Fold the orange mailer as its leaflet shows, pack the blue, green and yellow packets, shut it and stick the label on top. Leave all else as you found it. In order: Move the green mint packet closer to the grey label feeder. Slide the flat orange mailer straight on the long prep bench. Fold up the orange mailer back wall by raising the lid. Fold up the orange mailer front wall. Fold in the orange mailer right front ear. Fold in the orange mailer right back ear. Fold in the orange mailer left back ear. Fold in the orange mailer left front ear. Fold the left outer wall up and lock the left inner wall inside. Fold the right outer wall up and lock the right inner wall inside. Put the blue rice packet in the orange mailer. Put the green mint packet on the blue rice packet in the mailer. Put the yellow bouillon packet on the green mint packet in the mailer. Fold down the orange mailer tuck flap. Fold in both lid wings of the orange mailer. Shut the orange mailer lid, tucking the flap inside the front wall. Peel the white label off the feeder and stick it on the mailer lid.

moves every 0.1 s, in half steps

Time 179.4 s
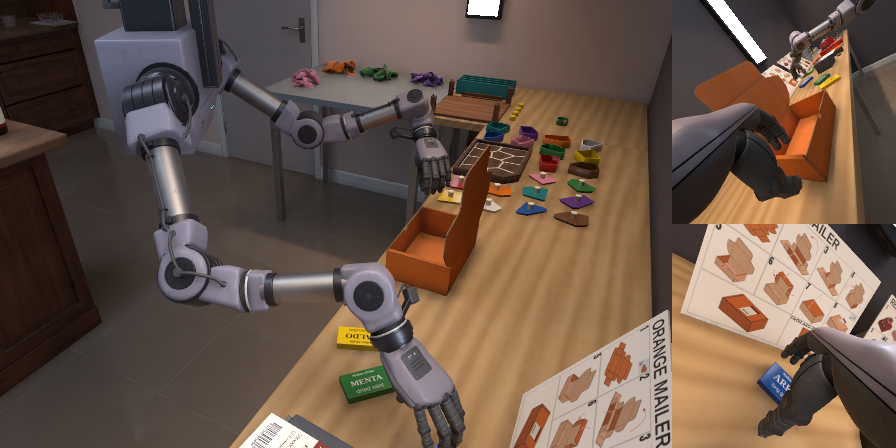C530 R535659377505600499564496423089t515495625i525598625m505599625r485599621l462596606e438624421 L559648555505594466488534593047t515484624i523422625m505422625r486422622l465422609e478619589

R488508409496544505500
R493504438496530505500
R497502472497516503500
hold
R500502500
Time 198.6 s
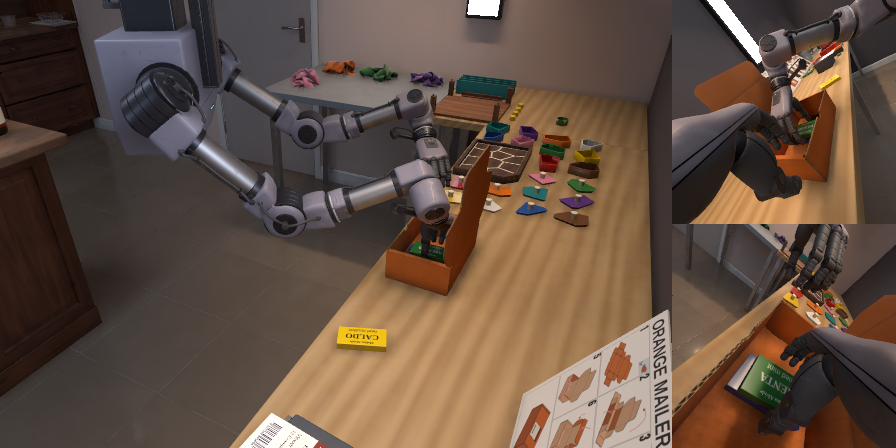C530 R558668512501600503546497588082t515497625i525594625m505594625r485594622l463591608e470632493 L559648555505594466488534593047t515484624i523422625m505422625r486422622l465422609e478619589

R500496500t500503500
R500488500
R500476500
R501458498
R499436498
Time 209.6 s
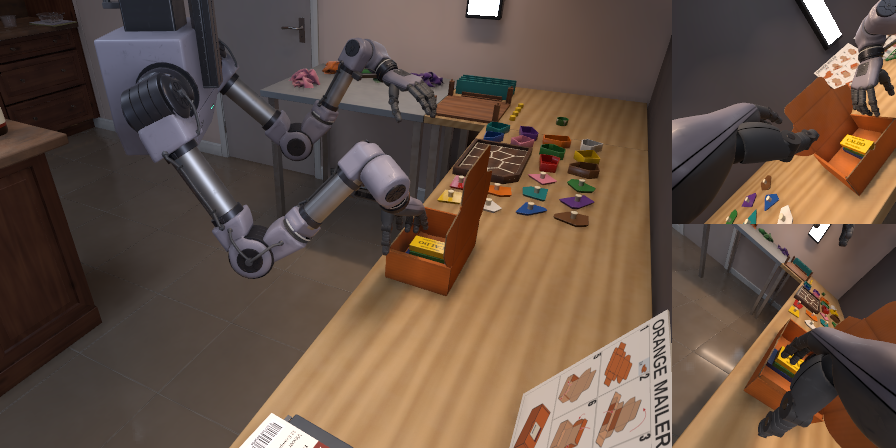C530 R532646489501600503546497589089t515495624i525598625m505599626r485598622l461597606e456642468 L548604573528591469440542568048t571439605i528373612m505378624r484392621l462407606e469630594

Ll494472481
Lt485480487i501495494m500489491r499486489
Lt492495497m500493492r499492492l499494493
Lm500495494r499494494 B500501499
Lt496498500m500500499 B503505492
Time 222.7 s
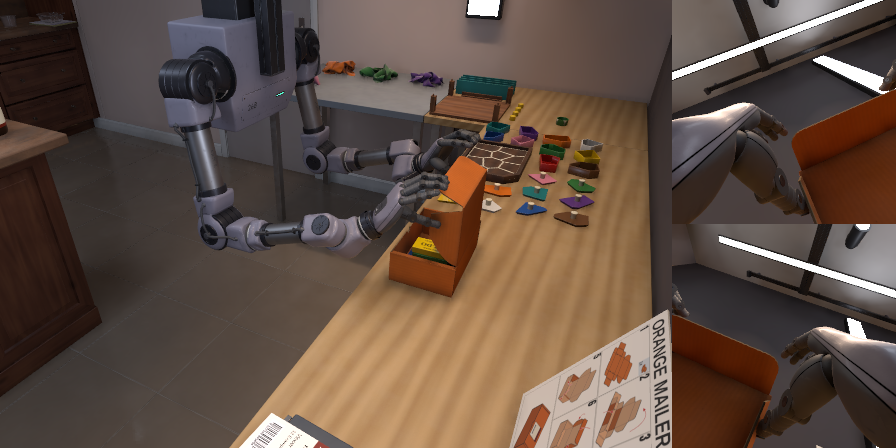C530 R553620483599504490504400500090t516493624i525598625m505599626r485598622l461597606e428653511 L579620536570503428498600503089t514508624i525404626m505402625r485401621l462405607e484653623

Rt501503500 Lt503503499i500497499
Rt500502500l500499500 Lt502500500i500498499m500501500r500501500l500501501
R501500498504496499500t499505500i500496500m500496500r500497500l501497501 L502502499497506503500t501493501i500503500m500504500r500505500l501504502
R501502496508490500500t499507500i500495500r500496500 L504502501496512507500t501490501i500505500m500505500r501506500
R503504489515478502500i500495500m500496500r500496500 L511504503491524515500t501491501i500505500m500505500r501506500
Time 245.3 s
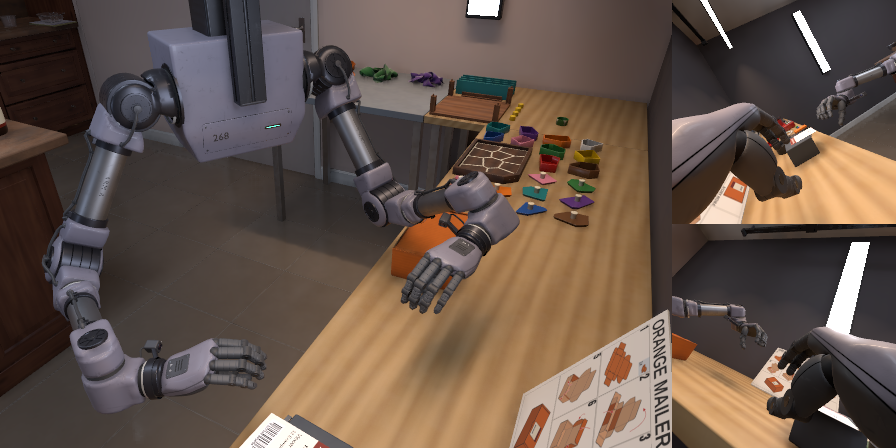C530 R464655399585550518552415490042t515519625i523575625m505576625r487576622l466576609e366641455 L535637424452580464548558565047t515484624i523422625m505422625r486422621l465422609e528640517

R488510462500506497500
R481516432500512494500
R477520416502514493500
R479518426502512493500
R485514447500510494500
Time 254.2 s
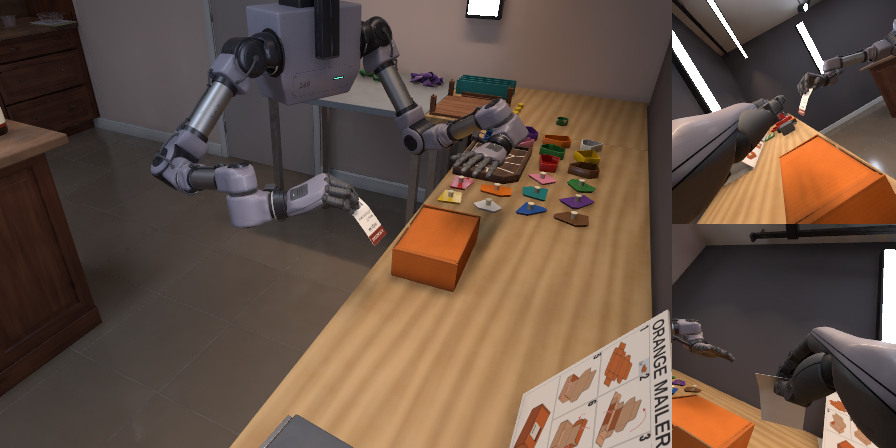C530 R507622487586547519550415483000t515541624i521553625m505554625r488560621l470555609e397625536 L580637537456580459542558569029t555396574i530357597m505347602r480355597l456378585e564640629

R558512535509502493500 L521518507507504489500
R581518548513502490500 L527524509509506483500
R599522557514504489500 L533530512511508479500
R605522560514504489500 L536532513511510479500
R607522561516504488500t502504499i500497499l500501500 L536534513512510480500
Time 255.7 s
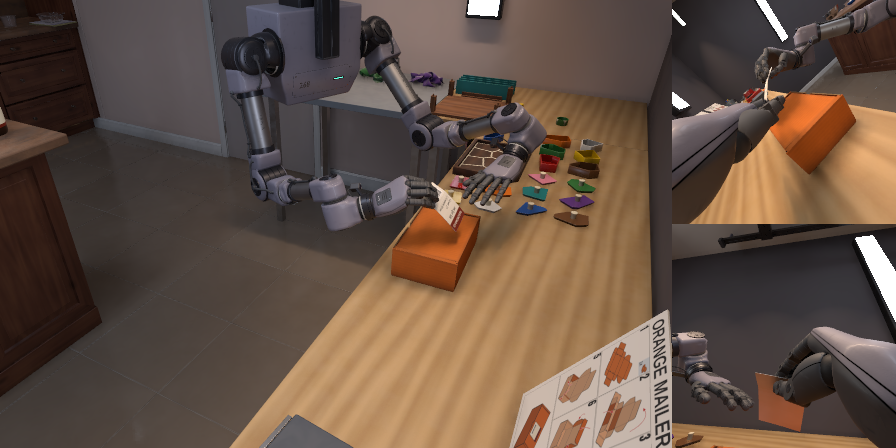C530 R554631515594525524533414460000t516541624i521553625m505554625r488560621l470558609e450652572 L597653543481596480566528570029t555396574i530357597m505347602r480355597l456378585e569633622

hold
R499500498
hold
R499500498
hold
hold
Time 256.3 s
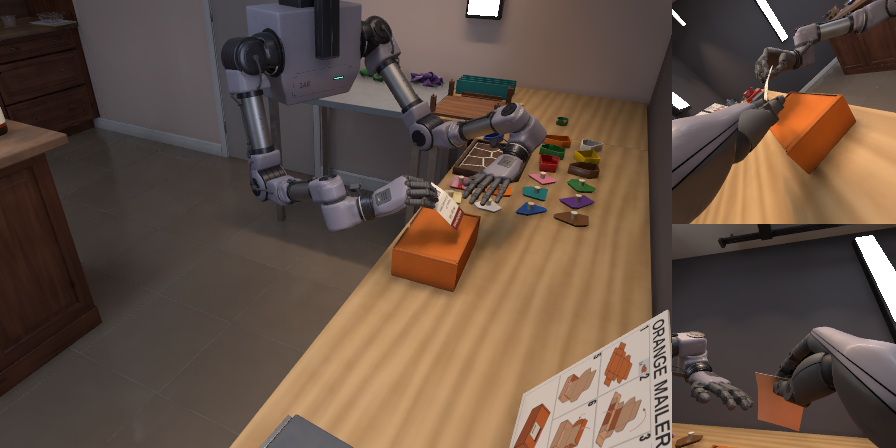C530 R554631514594525524533414460000t516540624i521553625m505554625r488560621l470558609e449652572 L597653543481596480566528570029t555396574i530357597m505347602r480355597l456378585e569633622

hold
R502506499494500502500
R503516498489502506500
R506532498482502509500
R507542499479502512500
R504544499482502509500
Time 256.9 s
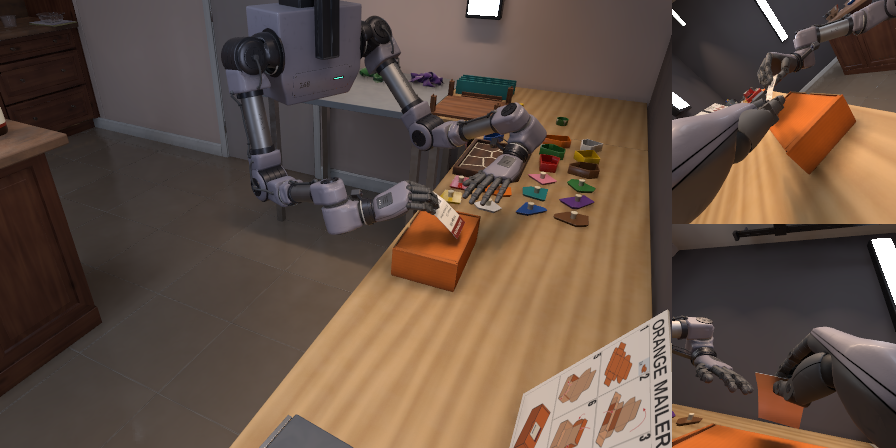C530 R555637514593533520537412470000t516540624i521552625m505554625r488560621l470558609e450652571 L597653543481596480566528570029t555396574i530357597m505347602r480355597l456378585e569633622

R500540500489500506500t500504499i500498499m500499499l500501500
R492540503496500501500
R489534506 L498502497
R485532507498500497500 L489508489
R485530507498500497500 L479514476
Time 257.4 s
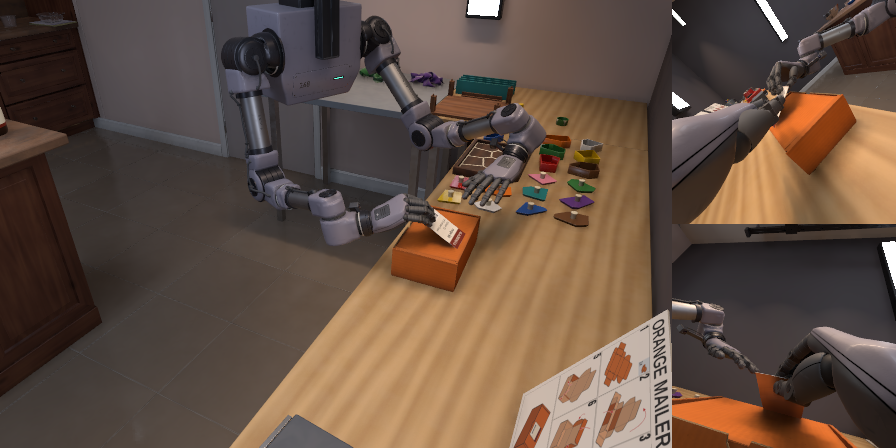C530 R553646515592534517538411474000t516541624i521553625m505554625r488560621l469559609e447652571 L596653542481596480566528570029t555396574i530357597m505347602r480355597l456378585e568633621

R484530505498500497500 L464522457
R487526506499500496500 L455528446
R491518505499500496500 L450534443
R496508501 L455536449
L469538464
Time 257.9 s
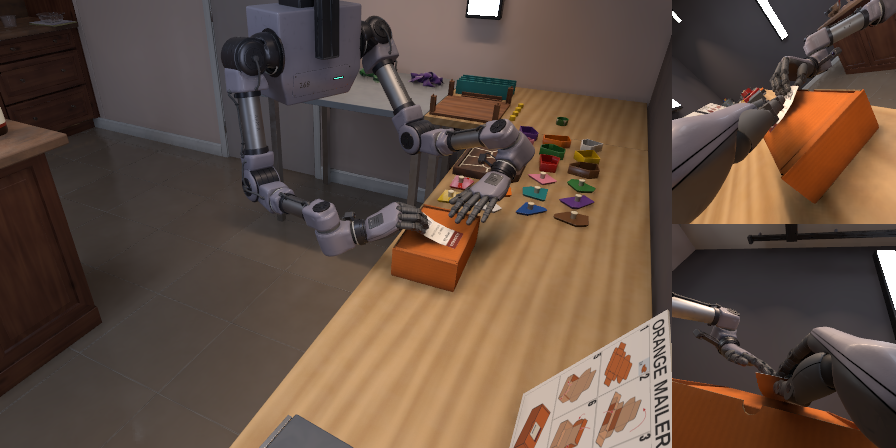C530 R550651516593532516535410475000t516541624i521553625m505554625r488560621l469559609e444653571 L586661530481596480566528570029t555396574i530357597m505347602r480355597l456378585e559633612

L481538479
L492536493
L497534500
L498528501
R500500500 L500518500i500501501m500501501
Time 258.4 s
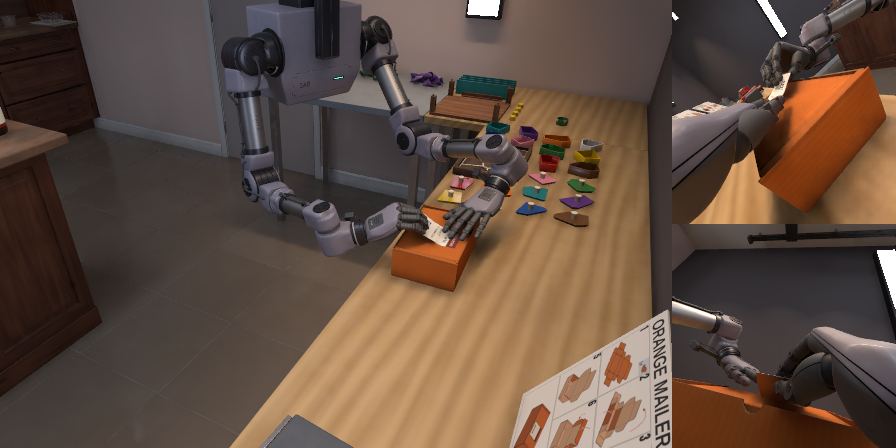C530 R551652516593532517535410475000t516541624i521553625m505554625r488560621l469559609e444653571 L583669527481596479566528570030t555396574i530356595m505346600r480355597l456378585e556633611

L500512503i500501502m500501502
Li500501502m500501502
Lr500502502
L498506501i500502503m500504505
Rt500502499l500501500 Li500503504r500503503
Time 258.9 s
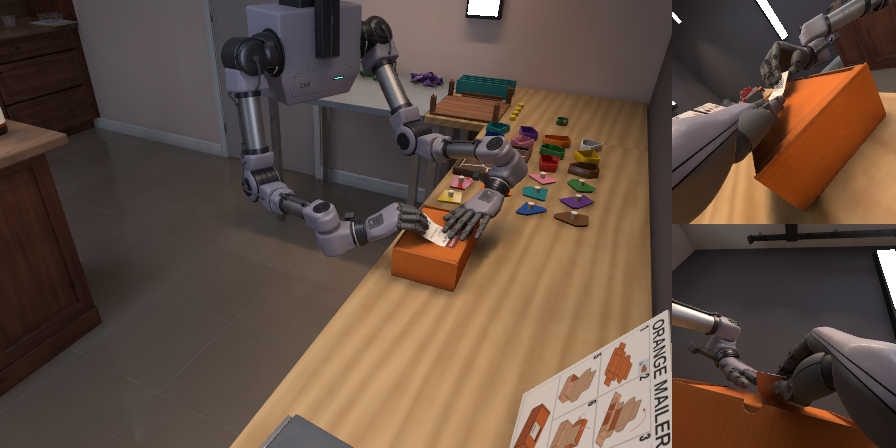C530 R551652516593532517535410475000t516541624i521553625m505554625r488560621l469559609e443653571 L583670527480596478565530570032t555396574i531355594m505344599r480354596l456378585e557634611

Rt500501500i500499500 Li500504505
R498498501t500499500i500501500m500501500 Li500503504m500504505r500503504
Rr500501500 Lm500504505
Rt500499500i500501500m500502500r500502500l500501500 Li499504504
Ri500502500m500502500r500502500 Li499504505
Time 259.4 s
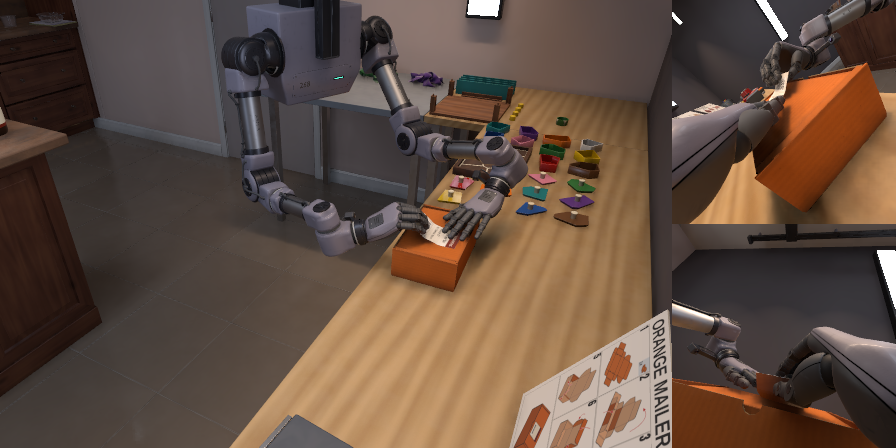C530 R551651516593532517535410475001t515539624i521554625m505554624r488561621l469560609e443653571 L583670527480595478566530569031t555396574i530356596m505345600r480355597l456378585e557634611

Rt501497500i500504500m500504500r500504500l499503500 Li500504504
Rt501492499i501507500m500507500r499507500l499507500 Li500503503r500503503
Rt501487500i501510501m500510501r499510500l498509500 Li499504504
Rt501484499i501512501m500511501r499511501l498510501 Lm500504504
Rt500486499l498507500
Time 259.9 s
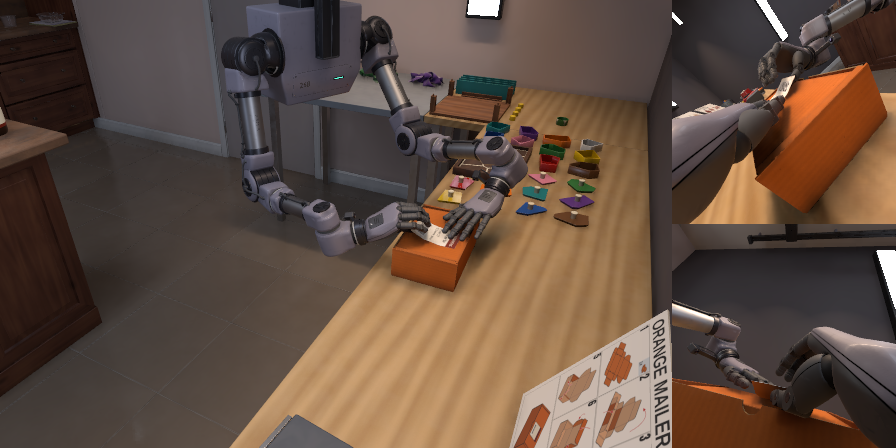C530 R551651516593532517535410475023t515527624i522565626m505565625r487572621l467570609e443653571 L583670527480595477566530569030t555396574i530356596m505345601r480355597l456378585e557634611

Rt501489499r500503500l499503500 Lm500505505r500503503
Rm500502500r500499500 Lm500506506
R495508504500500500500t500491501r500498500l500498500
Rr500497500 Lr500503503
R494506505t499492501r500497500 Lm500506506r500503504
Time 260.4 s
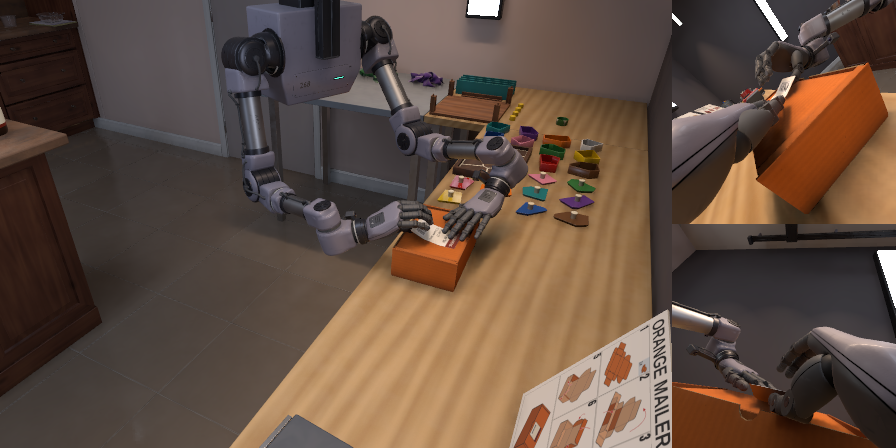C530 R551650515593532517535410476032t516523623i523570626m505570625r487573622l467572609e444653571 L583669527480595477566530569029t555396574i530357597m505346601r480356598l456378585e556634611

R492504506r500497500l500499500 Lm500506507
R488504507t499493501 Lm500507507
R483504508t499494501 Lr500502503
R474504513t500495501 Lm500506507r500502502
R465504517t501497501 Lm500507508r500503503
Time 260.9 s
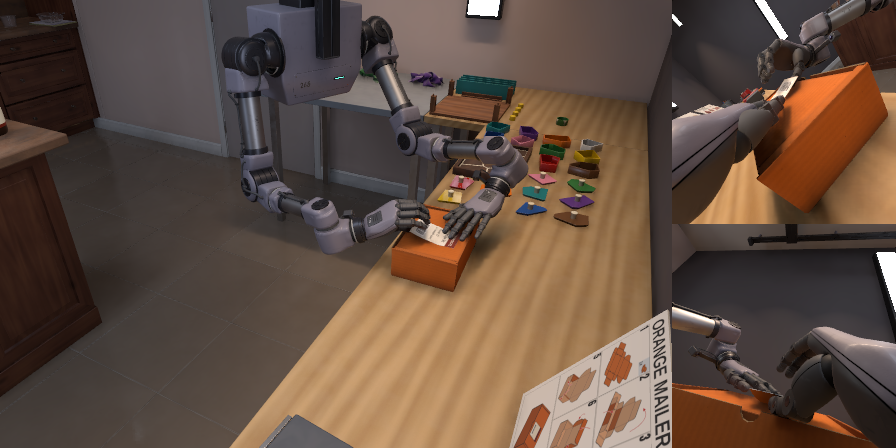C530 R549650517594531517535409476034t514521624i523570626m505570625r487570622l467571609e441653572 L583669527480595477566530569029t555396574i530357598m505347601r480356598l456378585e556634611

R458506521 L498502504r500502502
R453506521t500497500 L497494505508500497500m500506506r500501501
R443502525t500499500 L491484507508504497500i500501501
R432496520 L480478510506508498500i500499499m500504504r500499498
R423484502t500503500 L470486511504512499500i500498497r500498496
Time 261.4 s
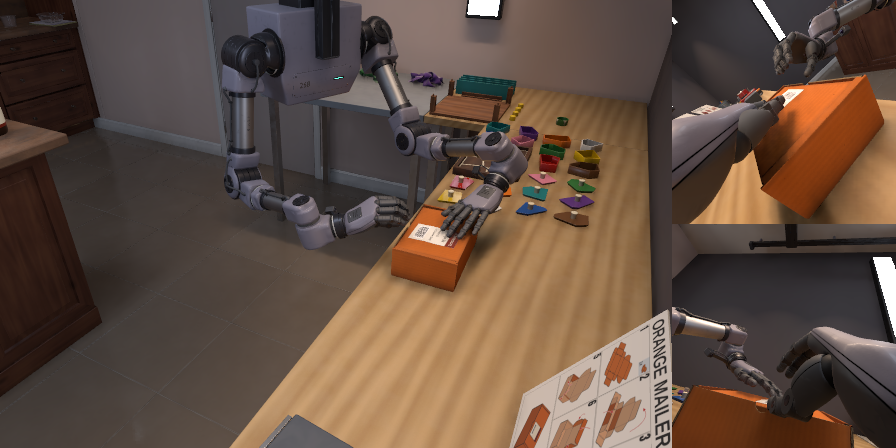C530 R536650522593532516535410475035t515520625i523570626m505570625r487570622l467571609e427653576 L581666528480596480568528568025t555396574i530359600m505352607r480360603l456378585e555634611

R419470477t500504500 L467500510502516499500i500498497m500497497r500496495
R422460452 L477516506i500498498m500495495
R431458442 L488526501500506500500m500495495
R452468452 L498524501
R470480468 Lm500499499r500498497
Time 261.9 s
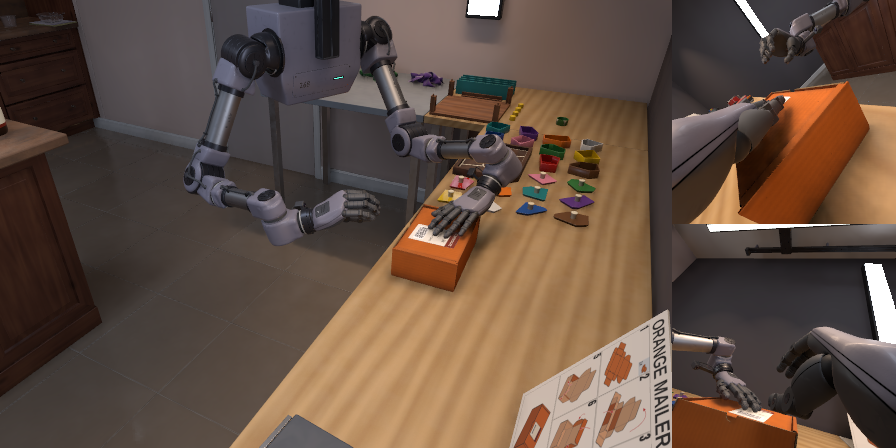C530 R518641512593532517535410476032t515523625i523570626m505570625r487570622l467571609e405644561 L576669529479596481573528562030t555396574i530356597m505346602r480356599l456378585e553635610

R486492486 L498498504r500499498
L494486505504502499500r500499498
R500500500 L482478506504508499500m500501501r500499497
L473478508502512499500r500500499
L469496509500514500500r500501500
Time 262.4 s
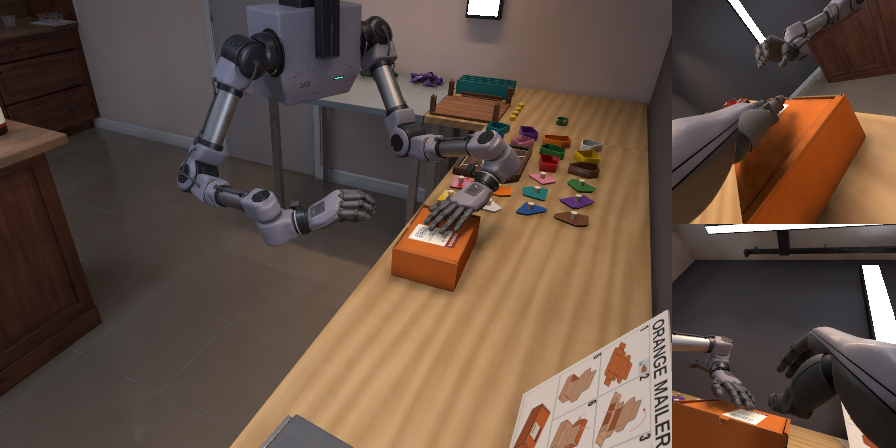C530 R516640510593532517535410475032t515524625i523570626m505570625r487570622l467571609e403642558 L573666531478596483576528559029t555396574i530357597m505347602r480358601l456378585e551635610

L473514508500512500500
L485524504r500496495
L494524502
hold
L500500503r500498497
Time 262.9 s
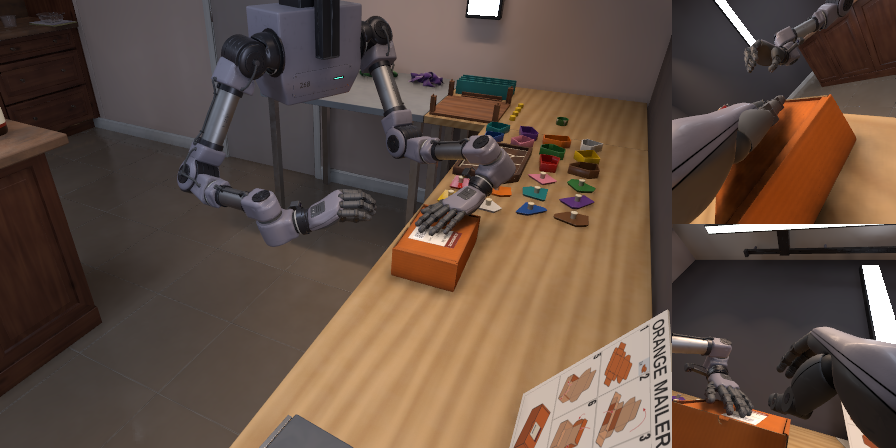C530 R516640510593531517535410475032t515524625i523570626m505570625r487570622l467571609e403642558 L570669532477596483579528555030t555396574i530357597m505346601r480356599l456378585e549636610

L500478503r500499497
L503458508502498499500r500498496
L511448527500490500500r500500499
L522450554500480500500
L531458585501470502500r500501500
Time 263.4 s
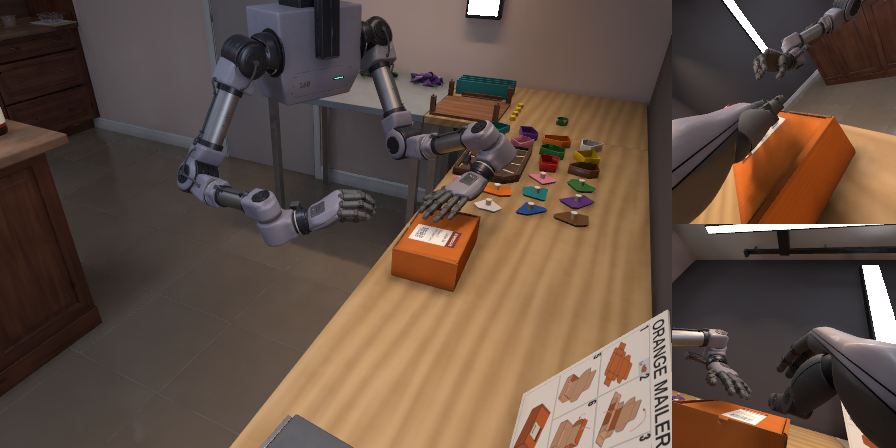C530 R516640510593532517535410475032t515524625i523570626m505570625r487570622l467571609e403642558 L572660537479596482575528560029t555396574i530357597m505347602r480359602l456378585e550639615

L539466604500464503500r500496495
L543470613497460502500
L545470615497458502500
L541470610500460503500
L537472598500464503500
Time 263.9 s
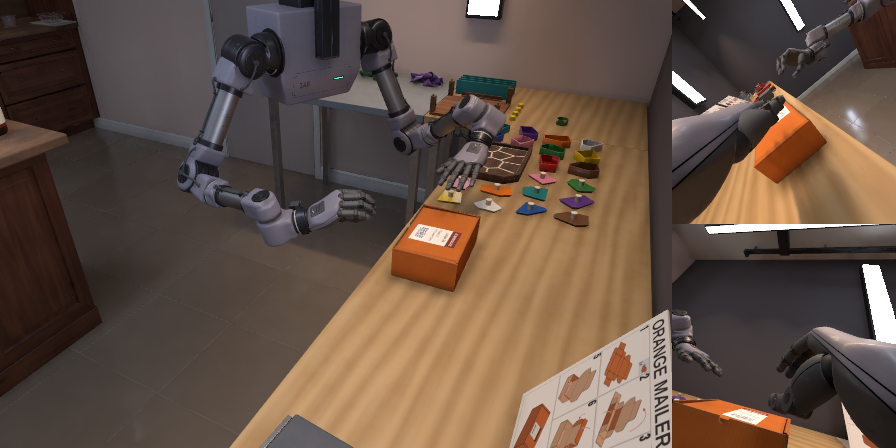C530 R516640510593532517535410475032t515524625i523570626m505570625r487570622l467571609e403642558 L583651564485596474550530582029t555396574i530357597m505347602r480358601l456378585e559647652

L527478573498474501500
L518486549498482501500
L507494522
hold
L500500500
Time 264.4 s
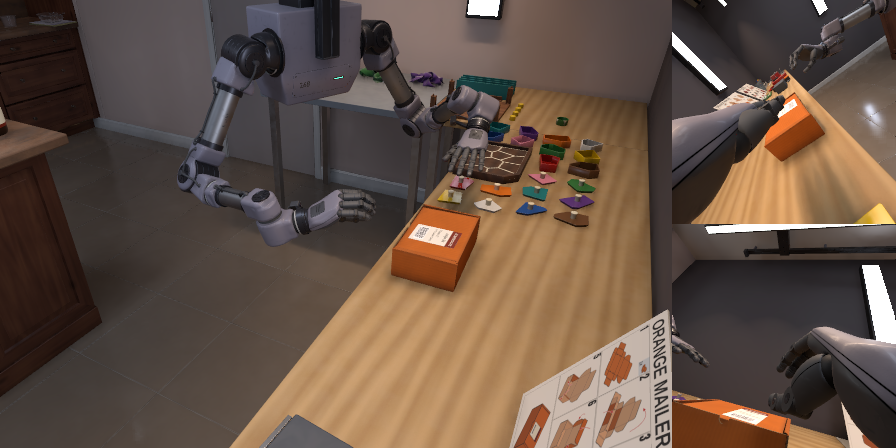C530 R516640510593532517535410475032t515524625i523570626m505570625r487570622l467571609e403642558 L587648576488595472538531587029t555396574i530357597m505347602r480358601l456378585e567642673

hold
hold
hold
hold
hold
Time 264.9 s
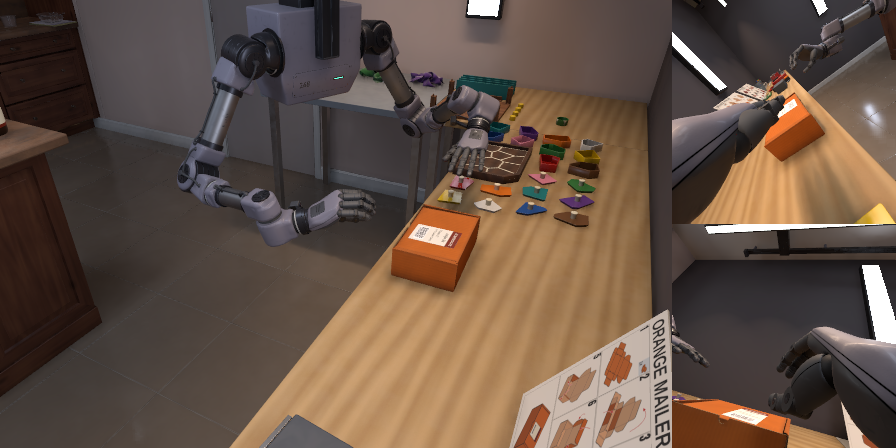C530 R516640510593532517535410475032t515524625i523570626m505570625r487570622l467571609e403642558 L587648575488595472538531587029t555396574i530357597m505347602r480358601l456378585e567642673

hold
hold
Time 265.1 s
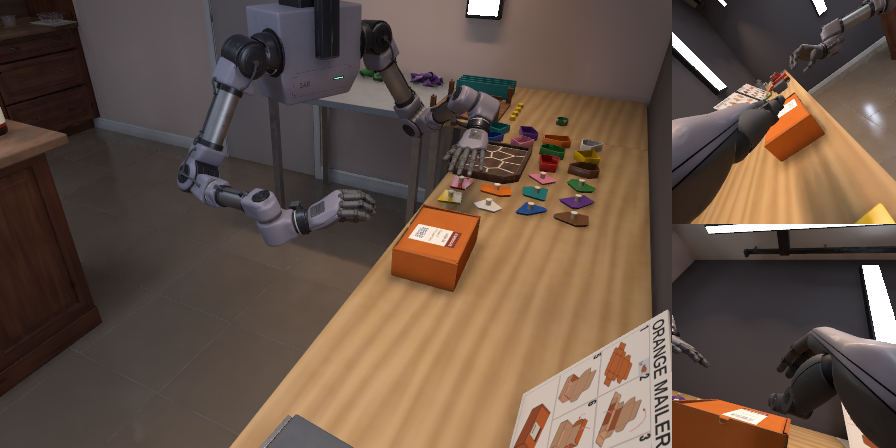C530 R516640510593532517535410475032t515524625i523570626m505570625r487570622l467571609e403642558 L587648575488595472538531587029t555396574i530357597m505347602r480358601l456378585e567642673

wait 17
Lr500501500
hold
Lr500497496
done
